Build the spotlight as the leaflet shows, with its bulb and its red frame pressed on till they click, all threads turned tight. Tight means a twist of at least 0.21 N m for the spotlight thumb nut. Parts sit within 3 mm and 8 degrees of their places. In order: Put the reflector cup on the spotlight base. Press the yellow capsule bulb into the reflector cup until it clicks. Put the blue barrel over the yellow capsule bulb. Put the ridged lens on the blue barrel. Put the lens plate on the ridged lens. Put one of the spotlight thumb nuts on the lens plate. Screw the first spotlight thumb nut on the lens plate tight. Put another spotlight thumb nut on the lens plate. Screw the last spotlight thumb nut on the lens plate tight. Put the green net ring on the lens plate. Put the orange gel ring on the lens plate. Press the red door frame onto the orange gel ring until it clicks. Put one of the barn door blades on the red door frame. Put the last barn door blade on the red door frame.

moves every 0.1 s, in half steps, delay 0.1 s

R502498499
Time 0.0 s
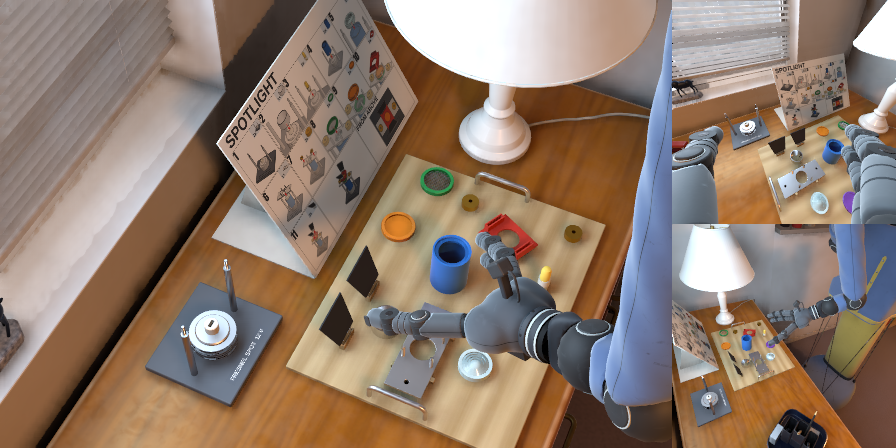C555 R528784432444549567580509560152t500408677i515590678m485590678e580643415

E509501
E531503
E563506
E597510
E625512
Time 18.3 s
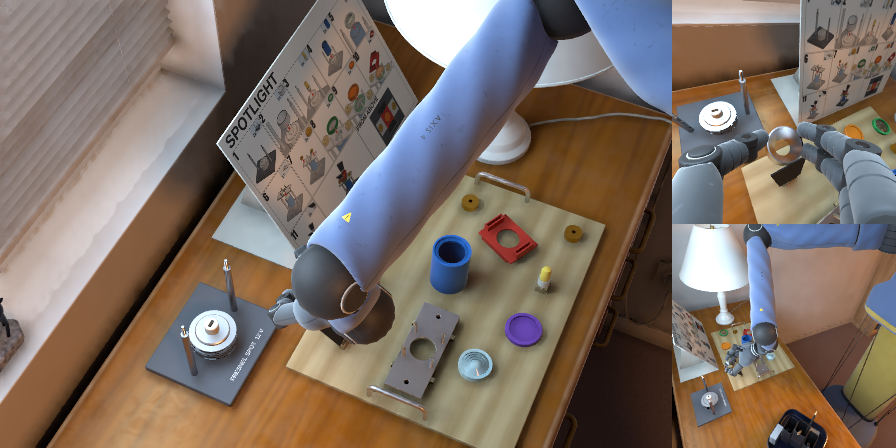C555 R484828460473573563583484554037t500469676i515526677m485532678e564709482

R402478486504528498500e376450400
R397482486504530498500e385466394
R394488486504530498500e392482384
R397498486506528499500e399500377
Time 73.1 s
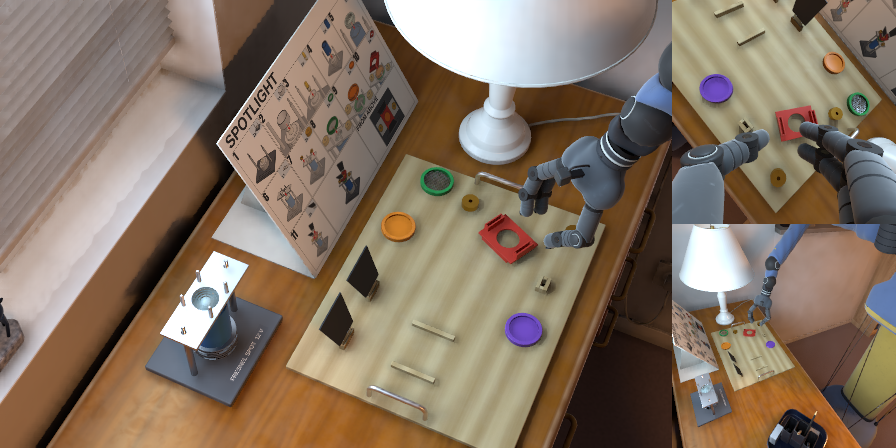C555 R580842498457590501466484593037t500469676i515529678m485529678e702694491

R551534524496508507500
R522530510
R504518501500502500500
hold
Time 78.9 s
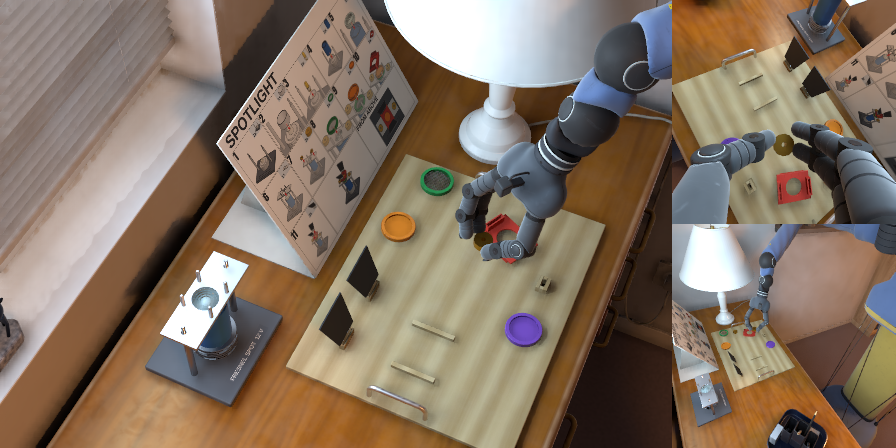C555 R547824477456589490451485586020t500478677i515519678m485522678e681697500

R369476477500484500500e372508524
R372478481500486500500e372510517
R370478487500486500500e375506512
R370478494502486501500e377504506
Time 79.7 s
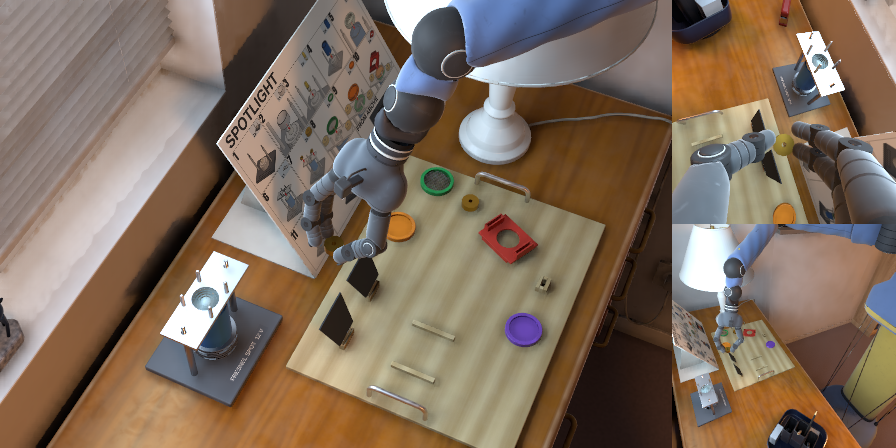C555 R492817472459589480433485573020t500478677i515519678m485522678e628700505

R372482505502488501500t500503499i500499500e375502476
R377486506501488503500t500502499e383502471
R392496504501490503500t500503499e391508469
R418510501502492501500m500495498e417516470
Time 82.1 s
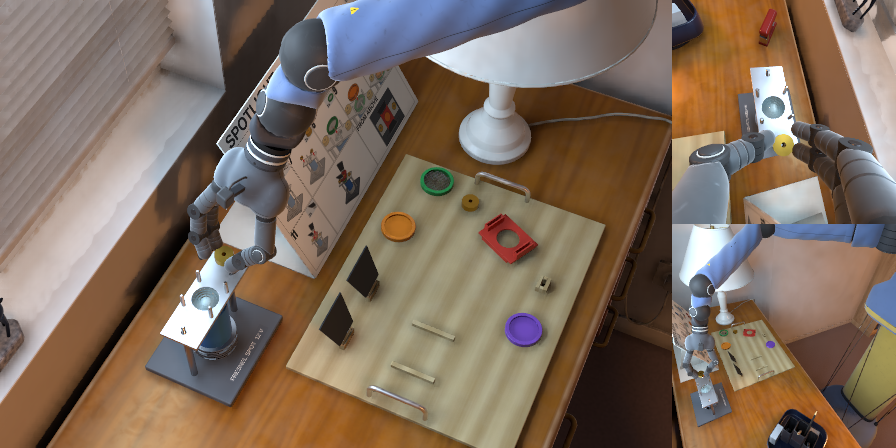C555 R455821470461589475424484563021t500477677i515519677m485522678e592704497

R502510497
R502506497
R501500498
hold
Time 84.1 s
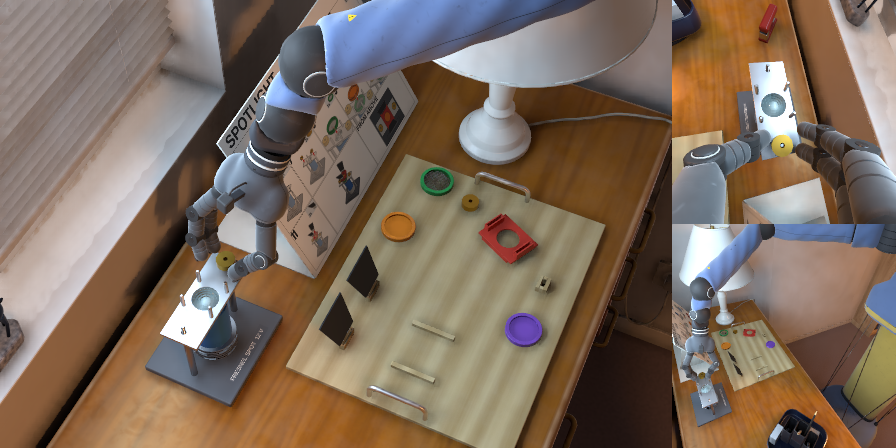C555 R455824470461589475424484563033t500471677i515526678m485527678e591705496

R501484498
R502472497503496502500
R502470497514474504500e489472498
R502476497527448506500e469464492
R498480496533430507500e457456486
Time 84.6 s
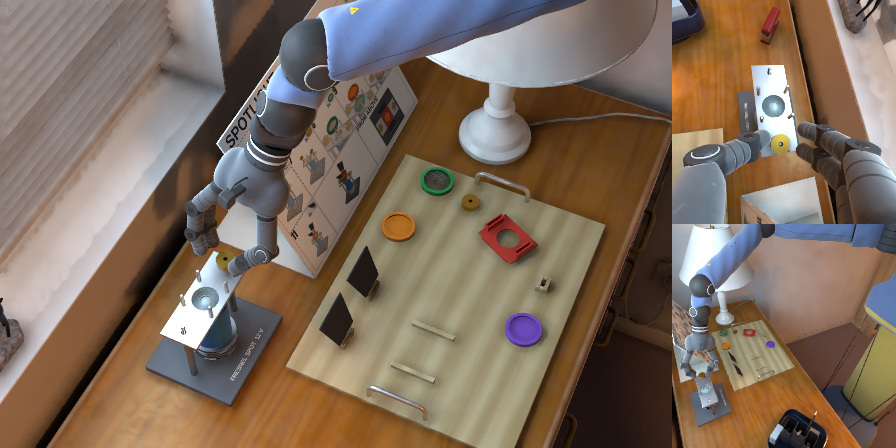C555 R456820470461589476420481557033t500471677i515526678m485527678e591702497

R498488496536422507500t500499500i500502501m500501500e454460482
R498492496538416508500e451460480
R502494497536416507500e453460481
R502492497534416506500i500501500
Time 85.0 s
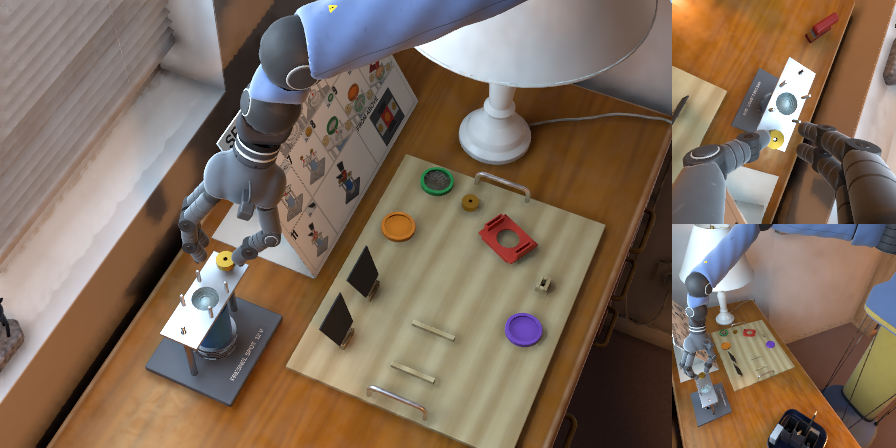C555 R455818470468593480405468500034t500471677i515528678m485528678e583693494

R504498498533414505500e448460473
R499492497528416504500
R499496497527420503500e458482477
R502500497523432501500
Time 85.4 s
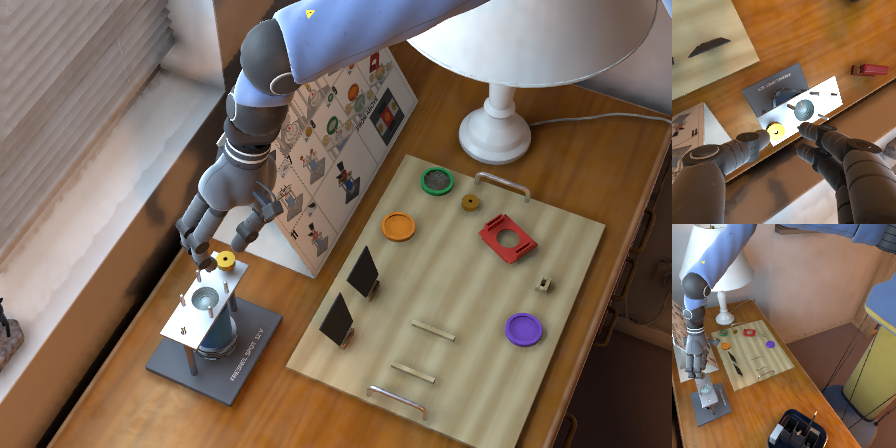C555 R455818471475596484426471439035t500470677i515528678m485528678e575683490

R501498498519442500500e470510483
R499496497517440499500
R502500497517430499500e469510482
R498496496520422499500e465504480
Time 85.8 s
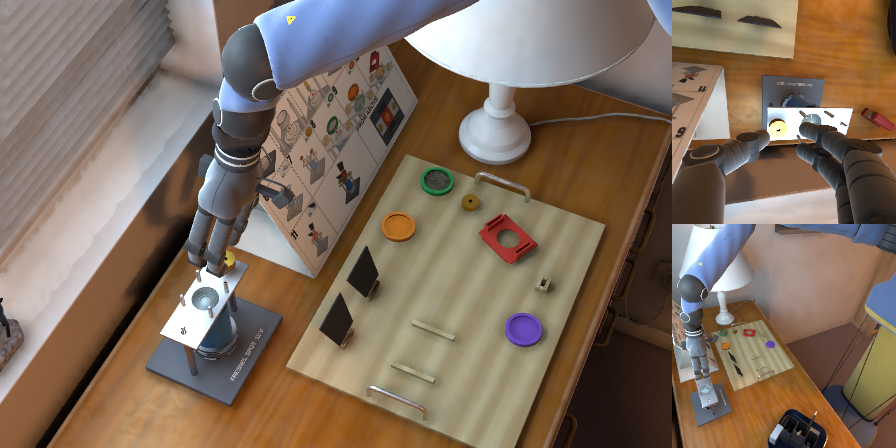C555 R456818471481597488464481409035t500470677i515529678m485528678e569682487

R502500497521418497500
R499498497518414498500
R501498496518410495500e445468459
R502498497516410494500e440466453
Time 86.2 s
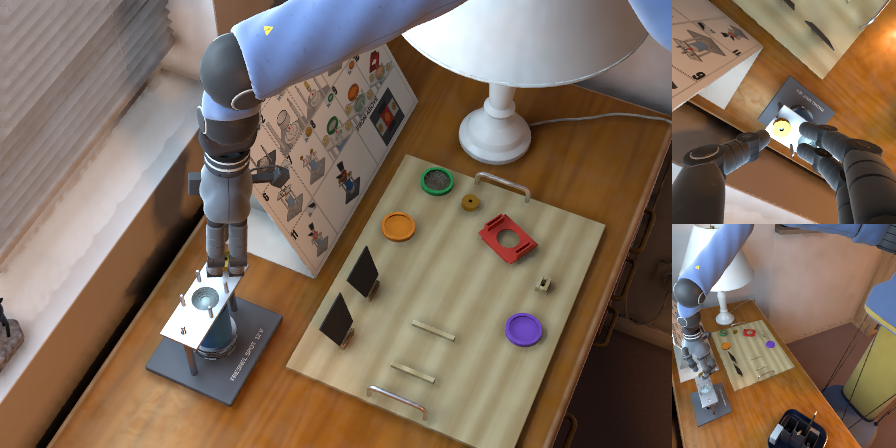C555 R456819471488599492521495402035t500470677i515529678m485528678e562679482

R501498496514410493500
R501500498512416493500e455494463
R501500498509424494500e469520478
R503502499506446494500e484536492
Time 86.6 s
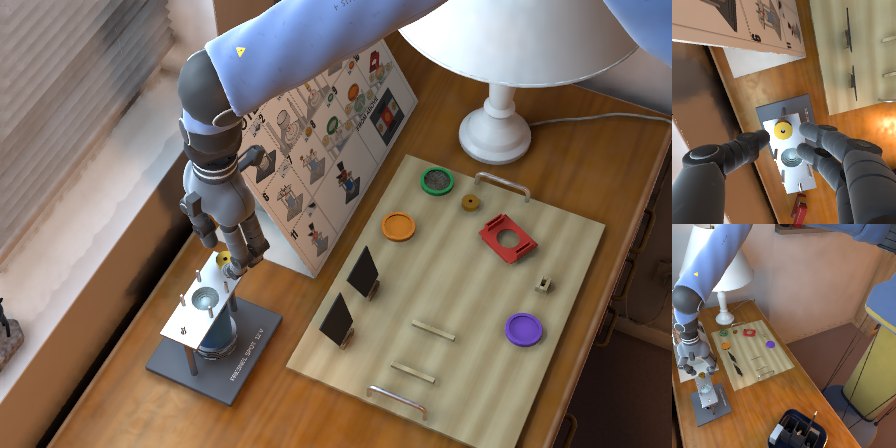C555 R456819471497600497576501435035t500470677i515529678m485528678e552672474

R502502497503466495500e487534494
R502500497502484497500
hold
R501496496
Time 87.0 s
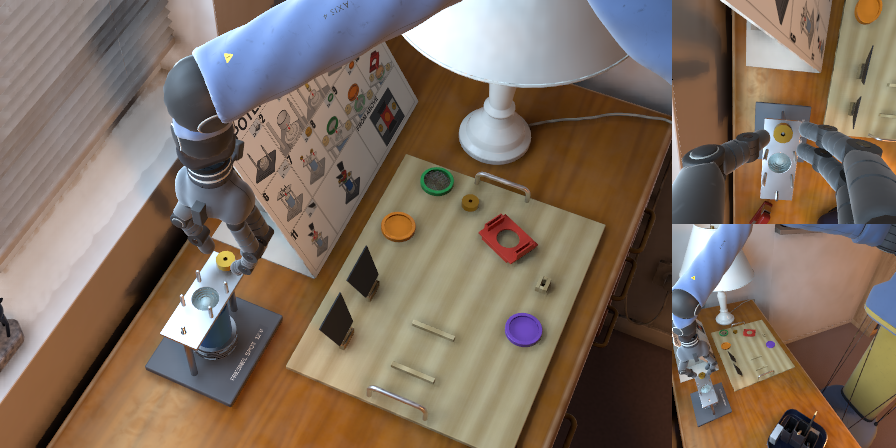C555 R456820471500600499591499460035t500470677i515529678m485528678e551677473

hold
hold
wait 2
R504496498
hold
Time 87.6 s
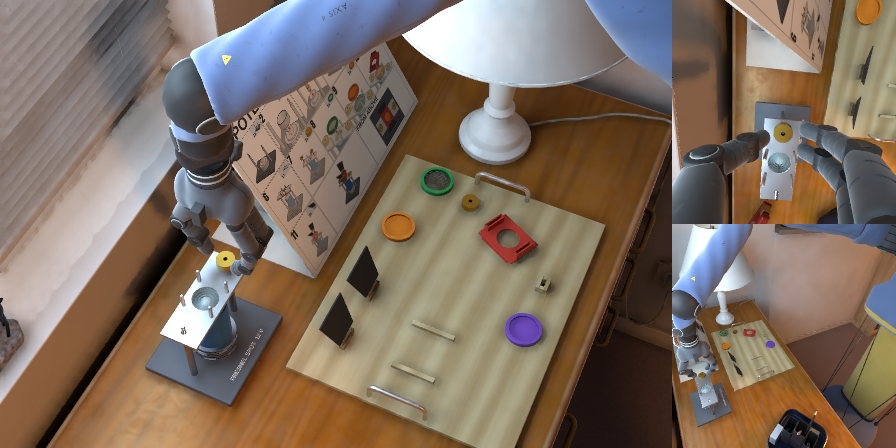C555 R456820471501600500591499460035t500470677i515529678m485528678e550677473

hold
hold
R501508498502498501500e497526501
R502518497e501538506
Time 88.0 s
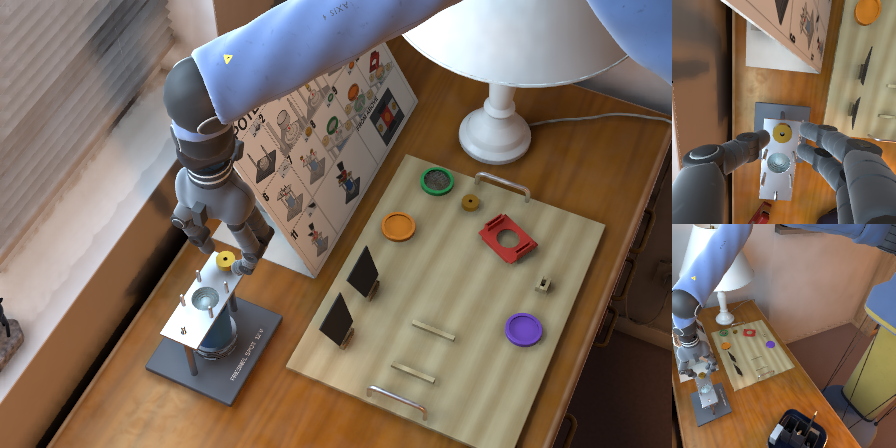C555 R456820471500600500591500460035t500470677i515529678m485528678e551676473

R507520497e503538507
R509512497e506530509
R521508504e520534520
R529500514e530532527
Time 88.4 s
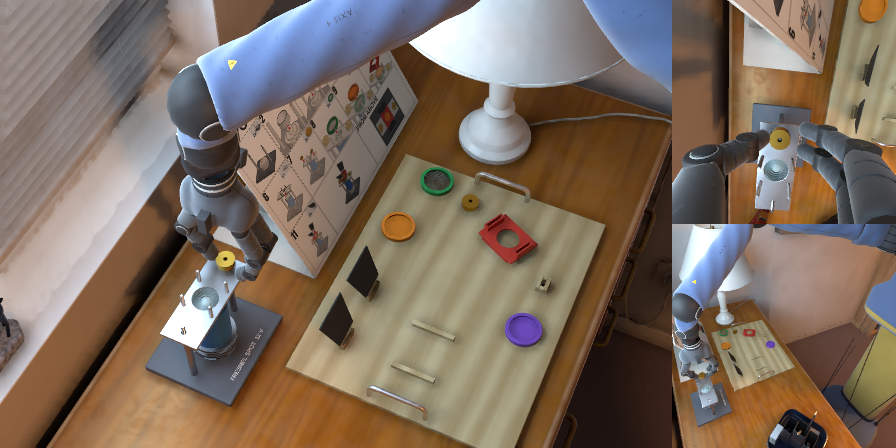C555 R457824471500600500592500460036t500469677i515529678m485528678e552682475

R539498513t500502499e533524526
R544498502e533510526
R541496484500500500500t500505499e526502519
R532496469t500506499e513498509
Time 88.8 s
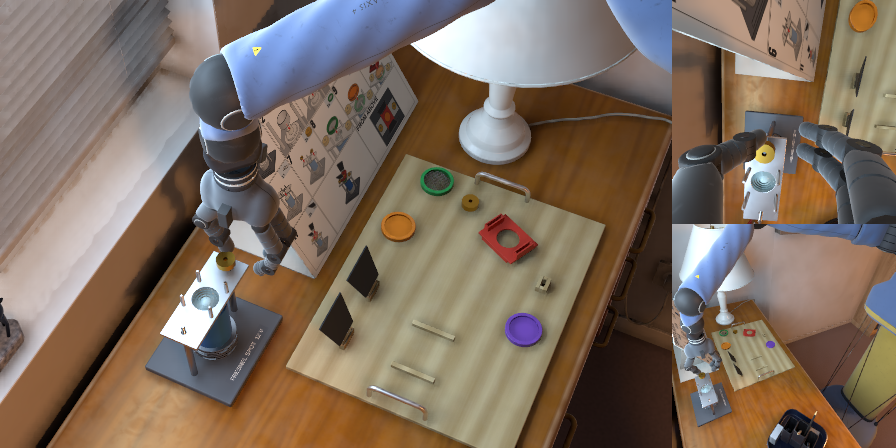C555 R464825474500600500592501460040t500466677i515529678m485528678e560685481

R516496458t500507499e498502499
R503496452t500505499
R486494455
R475500465t500498500
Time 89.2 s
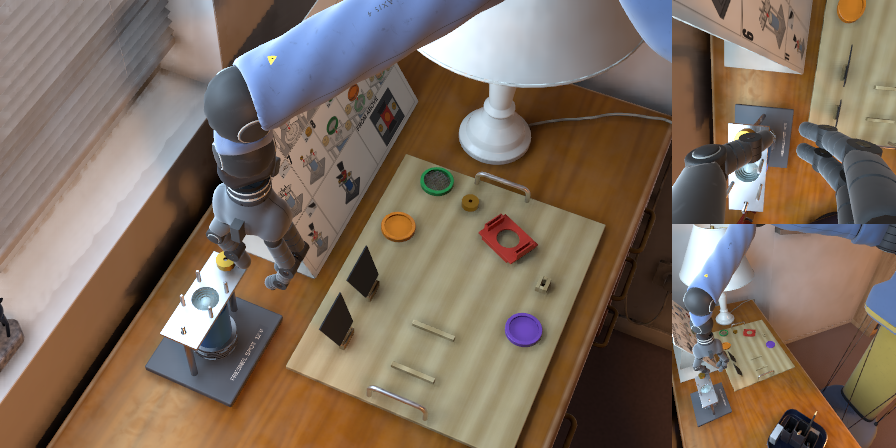C555 R468824466499600500592501460032t500474676i515529678m485528678e562684482

R464498481t500496501
R463498495t500495501
R465496513t500493502
R471496526t500491502
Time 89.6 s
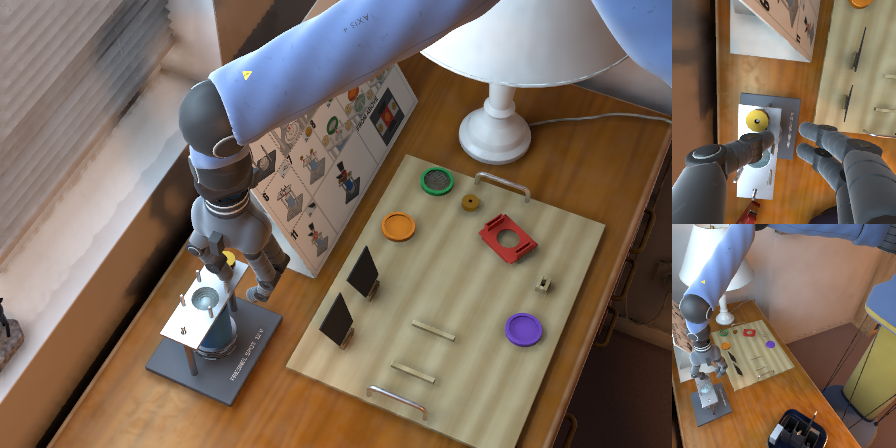C555 R461825463500600500592500460030t500475675i515529678m485528678e556686478

R485496538t500492502
R500498543t500494501
R518498538
R527496527t500501500
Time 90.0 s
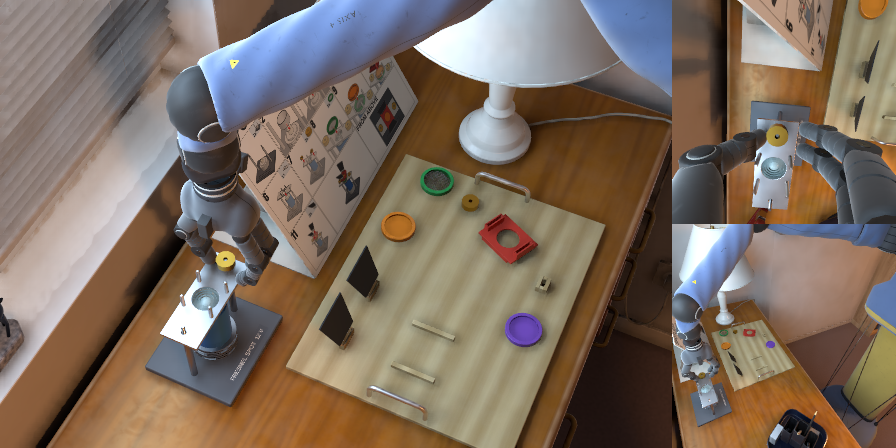C555 R458825470500600500592500460040t500466677i515529678m485528678e554687477

R536494514t500503500
R539494499t500504499
R537496484t500505499e518498512
R531498470t500506499e512498508
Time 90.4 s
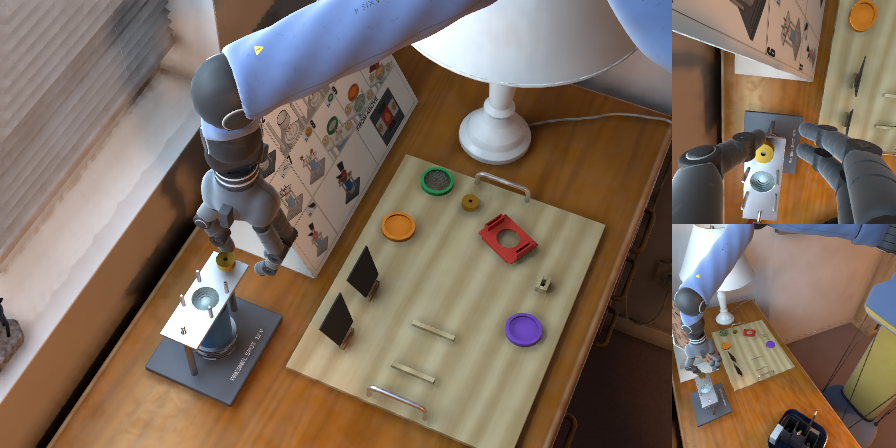C555 R464825474499600500592501460041t500465678i515529678m485528678e561686481

R517496459t500507499
R503496452t500505499
R484496451t500502499
R472498463t500498500
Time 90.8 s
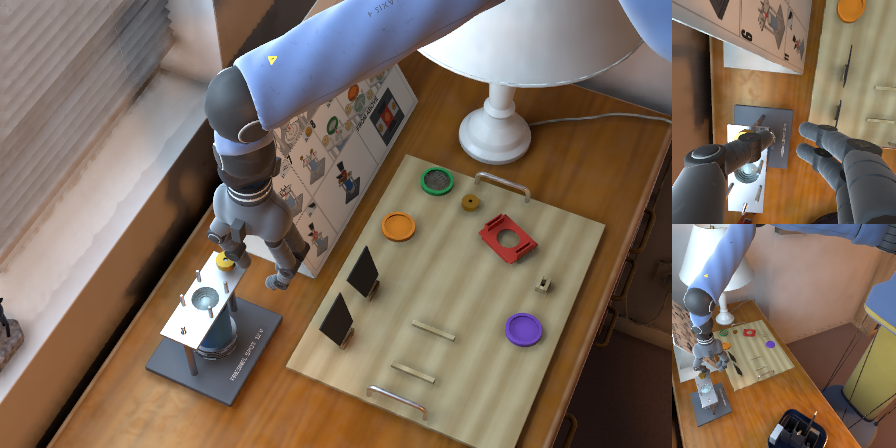C555 R468825466499600500591501460032t500474676i515529678m485528678e563685482

R464498481t500497500
R462498496t500496501
R465498513t500494502
R472496525t500492502
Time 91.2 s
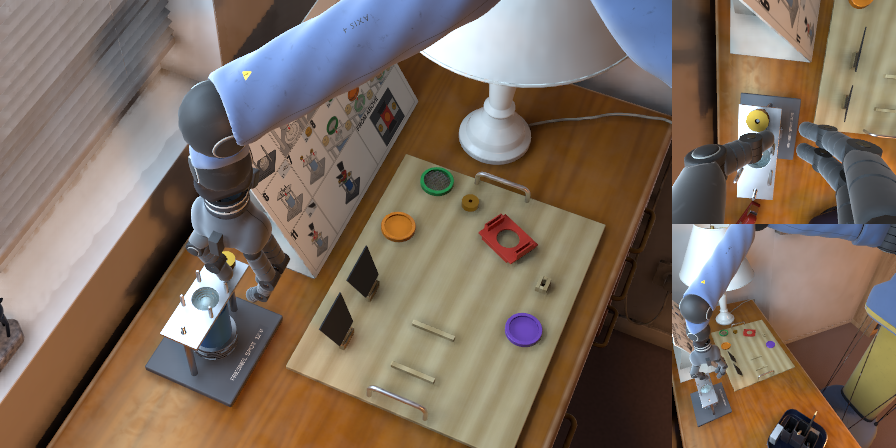C555 R460825463500600500592500460030t500476675i515529678m485528678e556686478

R486498536t500492502
R499498542t500494501
R506498528
R505496508
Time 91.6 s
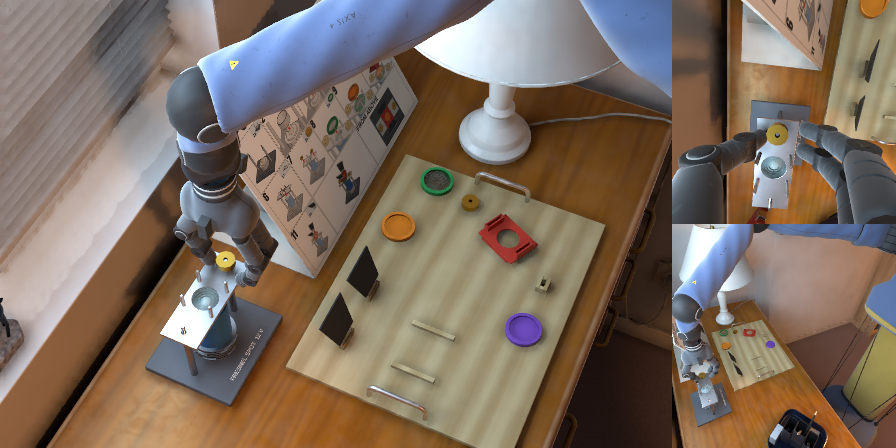C555 R457825469500600500592500461039t500467677i515529678m485528678e554687477

Rt500501500
Rt500502500
Rt500503500
Rt500504500
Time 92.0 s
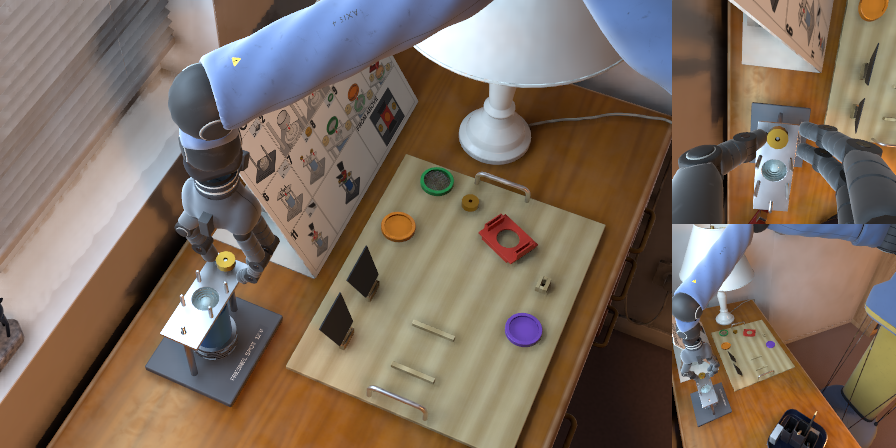C555 R458825470500600500592500460039t500466677i515529678m485528678e555687477

R508496505
R519496515t500504499
R532496516e519498515
R541498507t500505499e524496518
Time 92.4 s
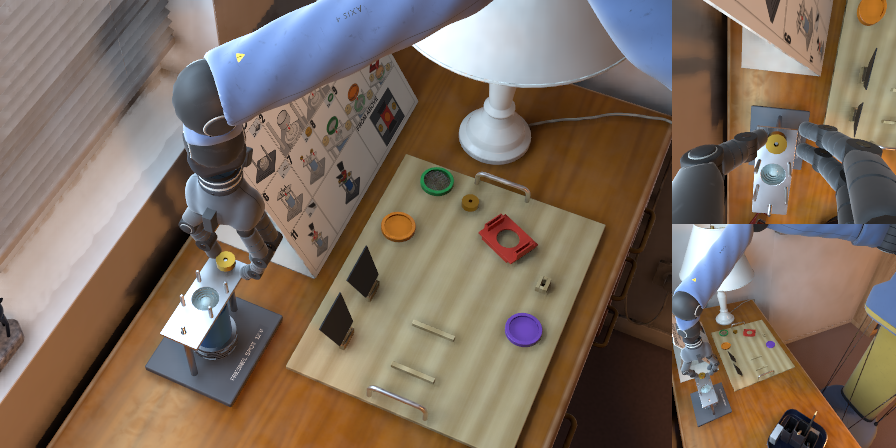C555 R459825472500600500592500460039t500467678i515529678m485528678e556687478

R542496491t500506499
R540496476t500507498
R528496461t500508498
R511496454t500504499
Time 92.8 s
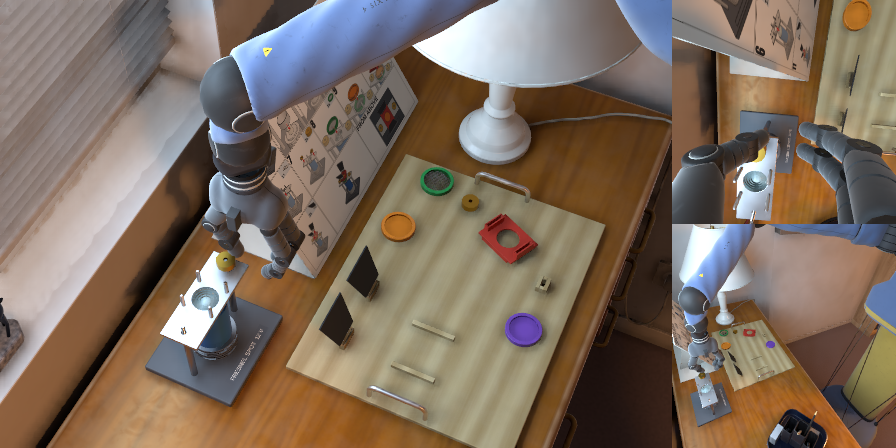C555 R467825472499600501591501460036t500470677i515529678m485528678e562685482

R493496452
R480496461t500498500
R470498473t500497501
R464498489t500496501
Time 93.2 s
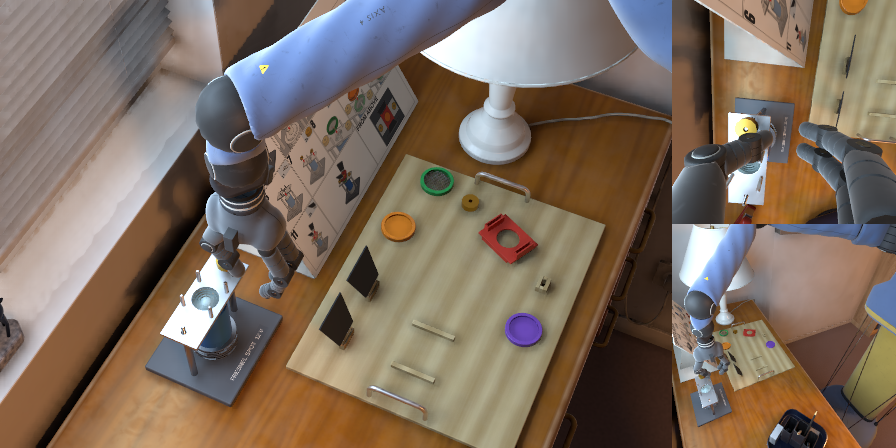C555 R466825464500600500592501460032t500474676i515529678m485528678e560685481

R465498503t500496501
R466496519t500494502
R478496531t500493502
R493498541t500493502
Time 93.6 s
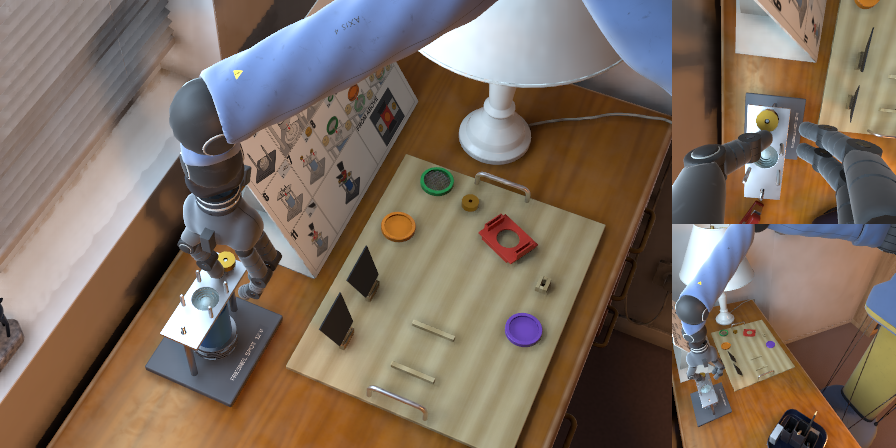C555 R458825464500600500592500461033t500472676i515529678m485528678e554687477

R510498540
R523496534t500499500e514498512
R534496522t500501499
R539494509t500503499
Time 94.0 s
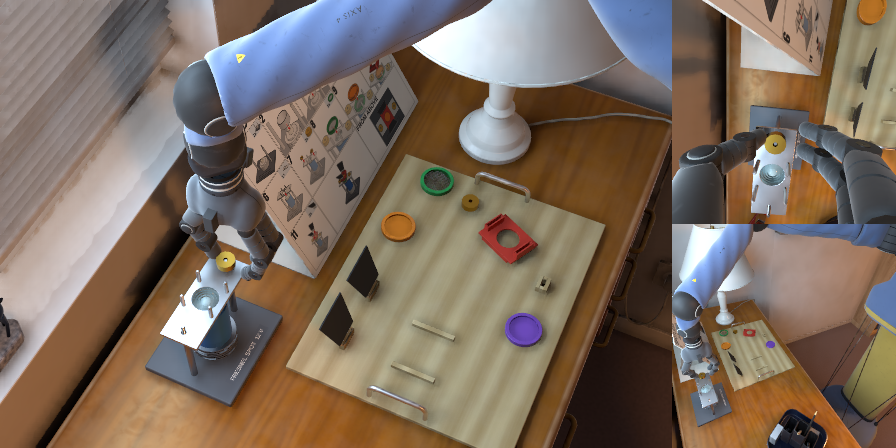C555 R460825473500600500592500460041t500465678i515529678m485528678e556686478

R540496493
R535496475t500506499
R525496461t500507498
R510496452t500508498
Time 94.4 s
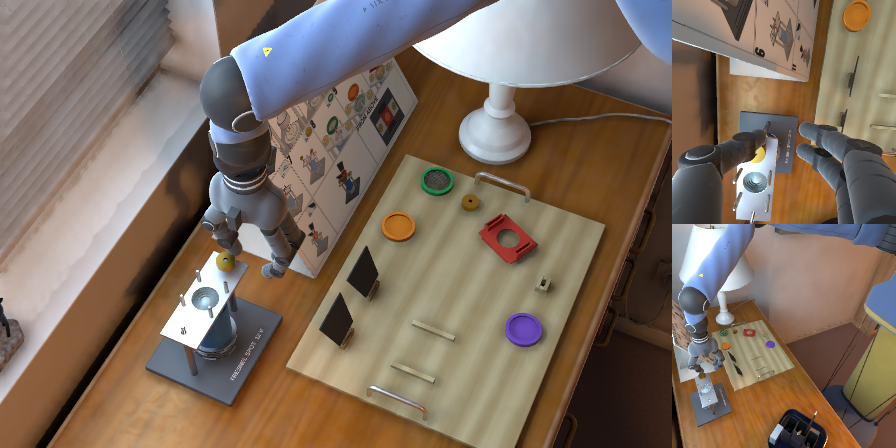C555 R467825472499600501591501459039t500466677i515529678m485528678e562685482

R492496450
R476494456
R466498471t500499500
R464500486t500498501
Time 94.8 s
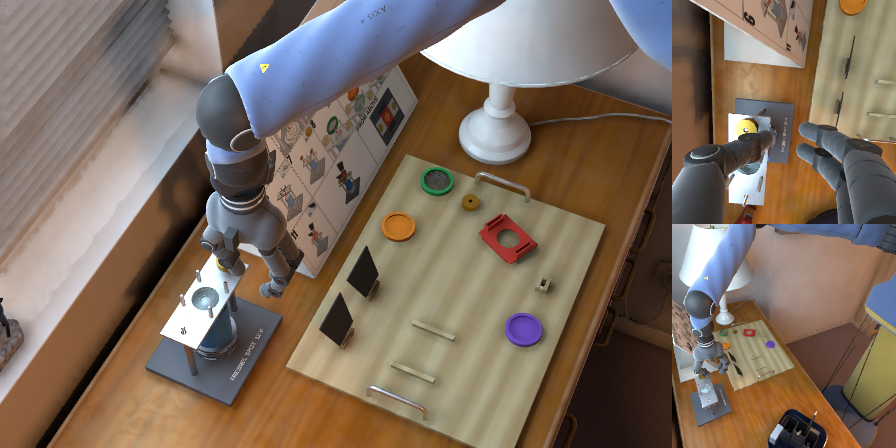C555 R465824463500600501592501460032t500474675i515529678m485528678e560685481

R465498503t500496501
R469496518
R478496531t500493502
R491496539t500493502e492506495
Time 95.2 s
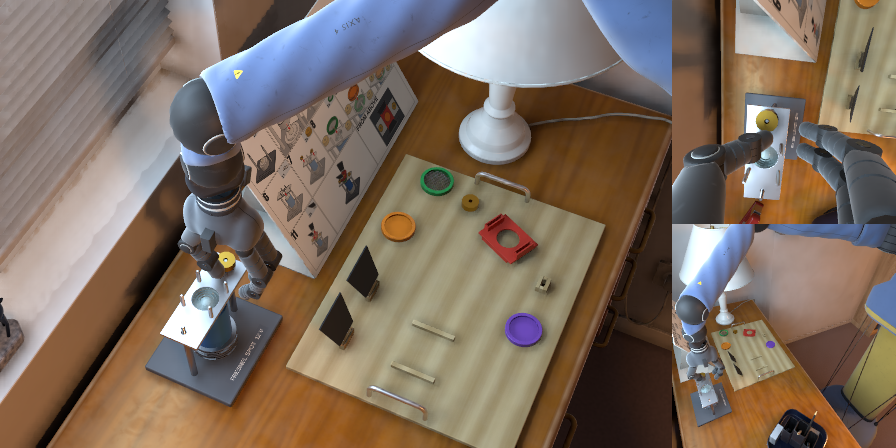C555 R458825464500600500592500461032t500474675i515529678m485528678e555687477

R509498542e504502505
R524498537e516504513
R534496522e522504517
R541494507t500502500e526496519
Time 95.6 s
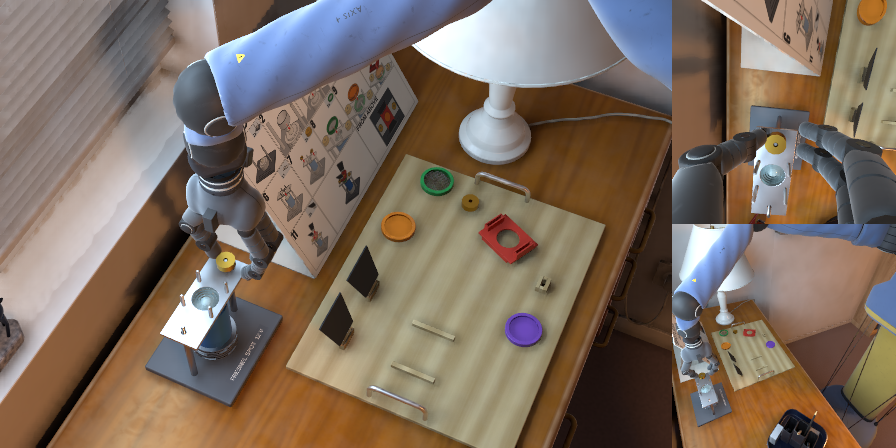C555 R460825473500600500592500460040t500466677i515529678m485528678e556686478

R540494490t500504500
R535496475t500505499
R524498463t500507499
R510498452t500507498
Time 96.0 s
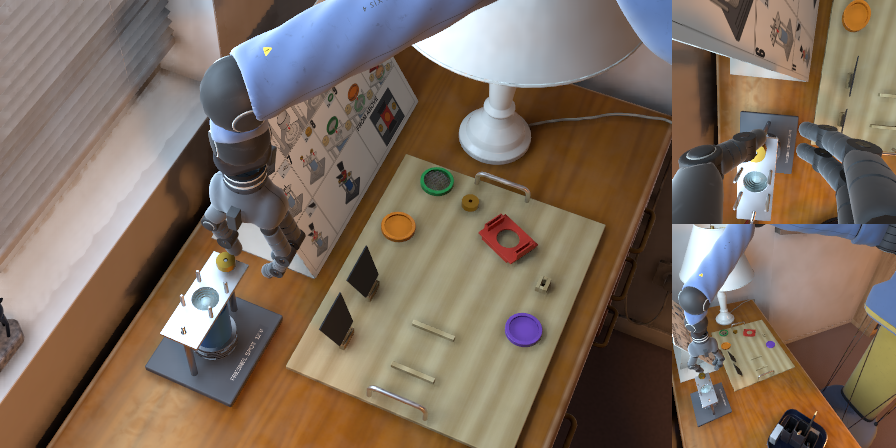C555 R467825473499600501591501460041t500465678i515529678m485528678e562684482

R493496448
R477496454
R468498472
R464500486
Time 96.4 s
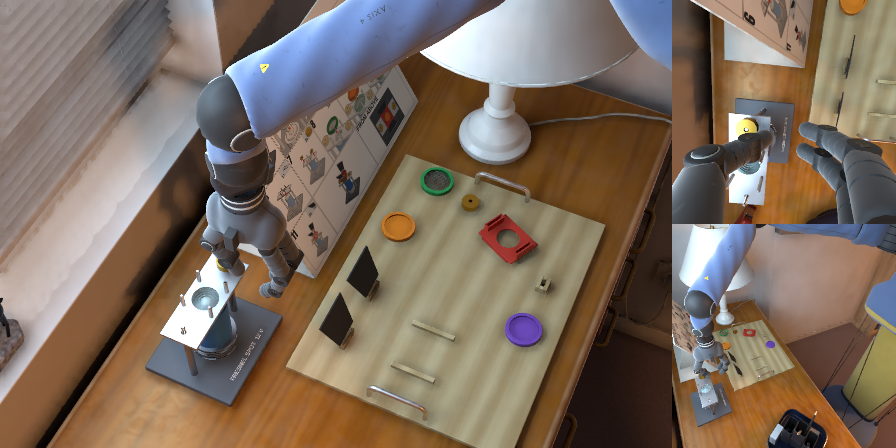C555 R466824464499600501592501460032t500474676i515529678m485528678e560685481

R465498503t500496501
R469496518
R478496531t500494502
R491496539t500493502
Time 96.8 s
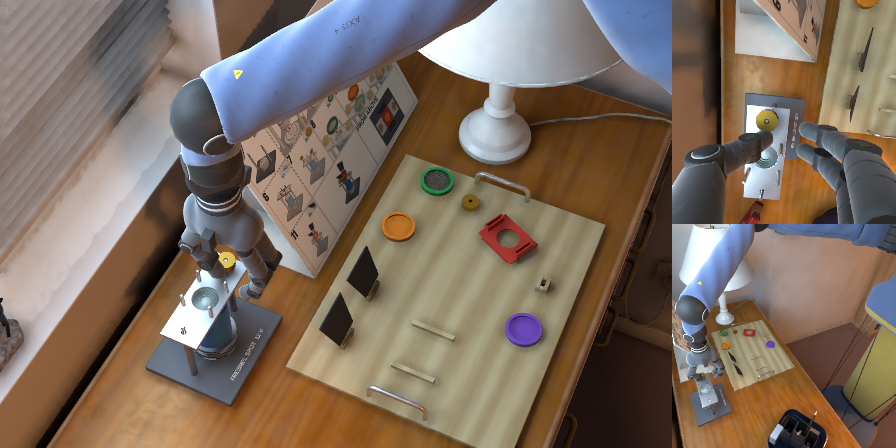C555 R458825464500600500592500461032t500473676i515529678m485528678e554686477

R501498534
R507498519
R503498502
Rt500501500
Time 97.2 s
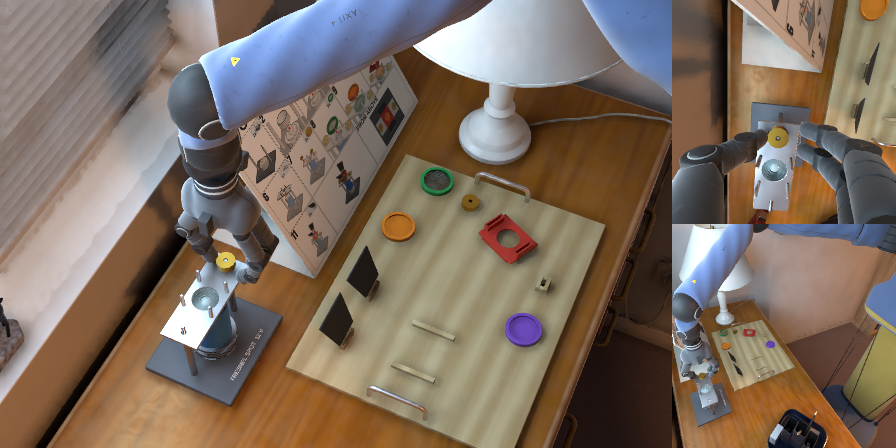C555 R458825470500600500592500460039t500467677i515529678m485528678e555687477

hold
R502496497t500502500
Rt500503499
hold
R502496497t500503499
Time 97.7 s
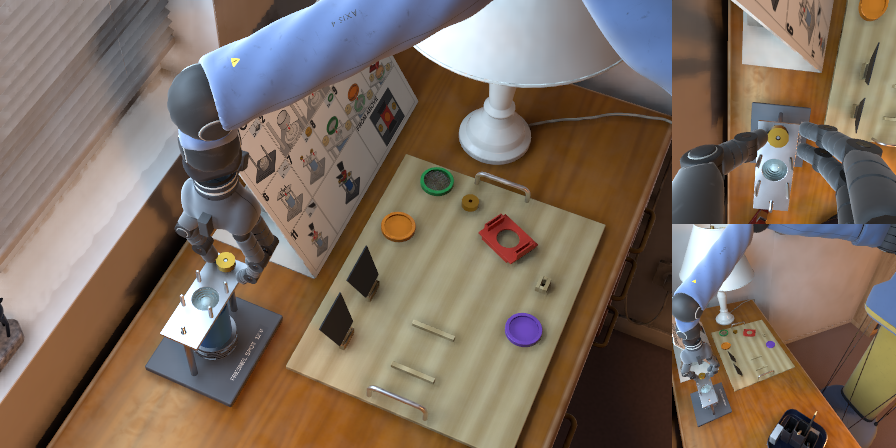C555 R457825470500600500592500460038t500467677i515529678m485528678e555687477

Rt500504499
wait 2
R516496508t500504499
R528496519t500505499
R541496517
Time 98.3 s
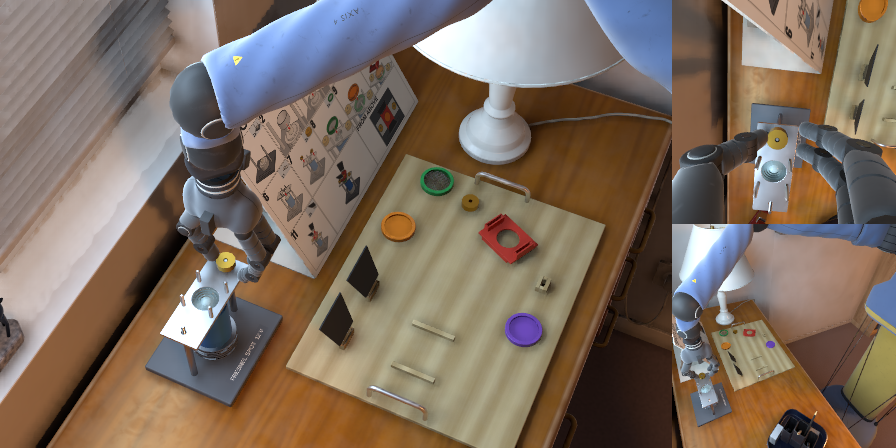C555 R458825471500600500592500460038t500467677i515529678m485528678e555686477

R544496502t500507498e526494519
R541496484t500508498
R532496469t500509498
R518498457
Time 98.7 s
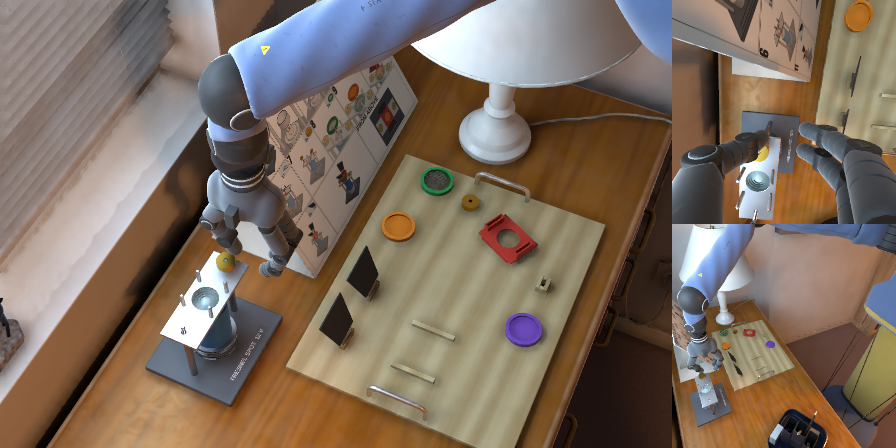C555 R466824473499600500592501460036t500469677i515529678m485528678e562684482

R503498454
R487498461t500497501
R476498470t500495501
R467498481
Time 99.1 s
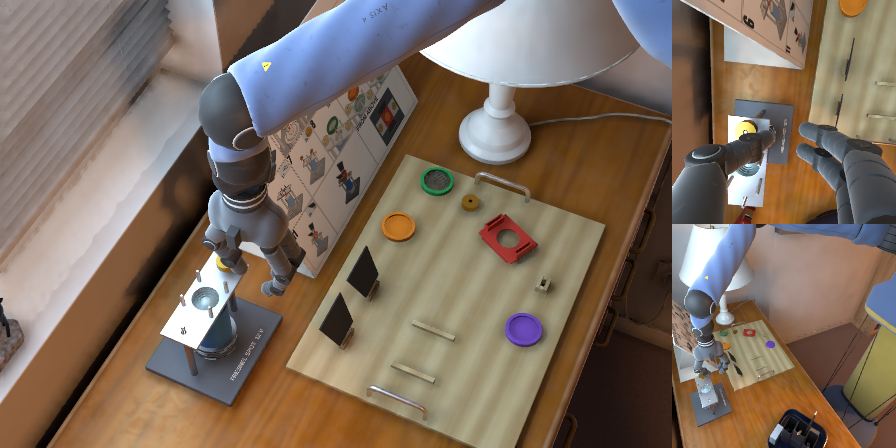C555 R466825464500600500592501460032t500474676i515529678m485528678e561685482

R464496493t500495501
R465494510
R469496525t500493502
R485498538t500492502
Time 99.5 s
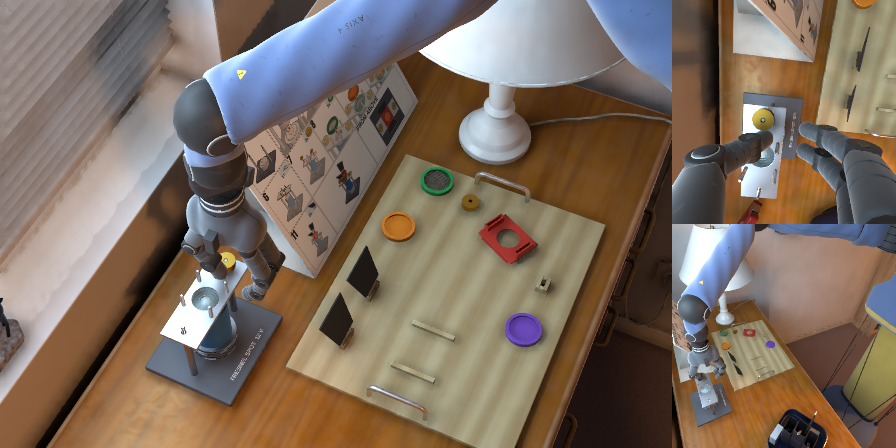C555 R459824464500600500592500461032t500474675i515529678m485528678e555686477

R499500542t500493502
R517498540
R529498529
R538494515t500502500e524494518
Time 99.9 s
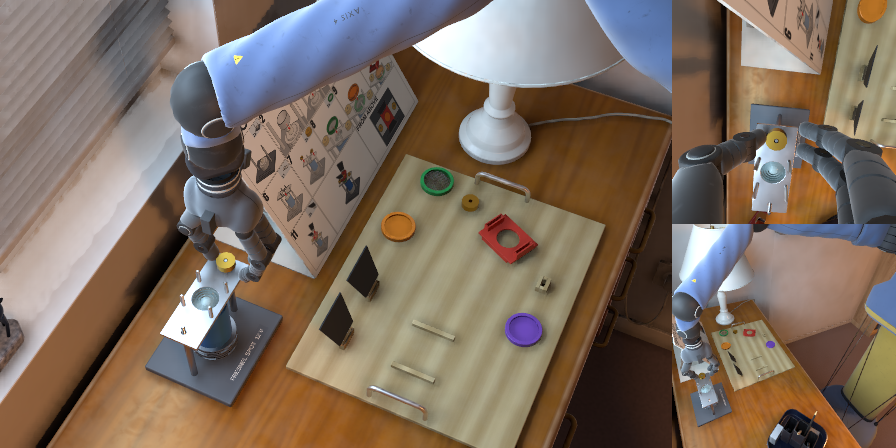C555 R459825472500600500592500460041t500465678i515529678m485528678e555687478

R540496500t500503499
R537494484t500505499
R531496470t500507499
R518496457t500508498
